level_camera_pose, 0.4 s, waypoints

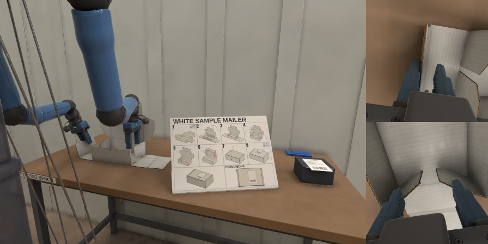R -262 357 1062, -1 100 -1, 30 1 96, 72. L -549 377 1165, 29 94 18, 91 -22 -34, 24. Base. Camera 1296, 0 22 98, 100 1 0
R435589516499600499530501596072 L363594541529594518591478466024 B500500500

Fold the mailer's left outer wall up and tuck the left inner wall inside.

R435591515499600498529502596072 L358599542517596521595489470024
